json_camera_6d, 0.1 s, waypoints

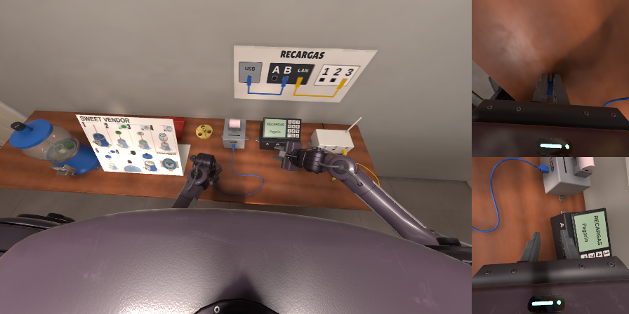R 184 -19 705, -37 -16 92, 14 -98 -11, 34. L -118 121 789, 0 48 88, 67 -65 36, 10. Base. Camera 768, 0 -48 -88
{"right": {"position": [0.184, -0.019, 0.705], "rotation": [-0.920, -0.089, -0.381, 0.142, -0.983, -0.113], "gripper": 0.034}, "left": {"position": [-0.118, 0.121, 0.789], "rotation": [-0.738, -0.591, 0.325, 0.674, -0.647, 0.357], "gripper": 0.010}, "base": [0.000, 0.000, 0.000]}

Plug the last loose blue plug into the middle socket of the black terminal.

{"right": {"position": [0.179, -0.010, 0.700], "rotation": [-0.840, -0.296, -0.454, 0.294, -0.953, 0.077], "gripper": 0.034}, "left": {"position": [-0.108, 0.101, 0.754], "rotation": [-0.741, -0.592, 0.317, 0.672, -0.653, 0.350], "gripper": 0.000}, "base": [0.000, 0.000, 0.000]}
